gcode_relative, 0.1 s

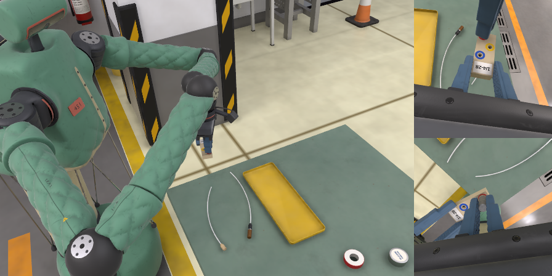R 639 -140 218, 0 0 -100, 8 -100 0, 12. L 612 -86 196, 28 -79 -54, -94 -34 0, 31. Camera 868 -980 984, -20 74 -64, 98 19 -9

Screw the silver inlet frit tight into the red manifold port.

T1 G91 G1 X-0.6 Y0.1 Z0.9 A0.0 B0.0 C-11.6 S0.0
T2 G91 G1 X0.0 Y0.0 Z0.0 A0.0 B0.0 C0.0 S0.0
